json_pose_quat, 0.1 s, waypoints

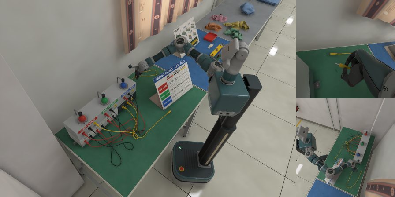R 609 -406 108, 13 14 -98, 22 -97 -11, 0, tips 18 36 106, 19 57 108, 6 45 63, -10 43 56, -22 42 51. Base. Camera 499 803 1249, 0 -65 -76, -100 -5 5
{"arm": {"position": [0.609, -0.406, 0.108], "rotation": [0.063, -0.989, -0.109, -0.073], "gripper": 0.000, "thumb": [0.018, 0.036, 0.106], "index": [0.019, 0.057, 0.108], "middle": [0.006, 0.045, 0.063], "ring": [-0.010, 0.043, 0.056], "little": [-0.022, 0.042, 0.051]}, "base": [0.000, 0.000, 0.000]}

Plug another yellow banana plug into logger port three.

{"arm": {"position": [0.585, -0.373, 0.122], "rotation": [0.068, -0.996, 0.011, -0.058], "thumb": [0.019, 0.046, 0.102], "index": [0.021, 0.047, 0.102], "ring": [-0.011, 0.042, 0.056]}, "base": [0.000, -0.001, 0.000]}
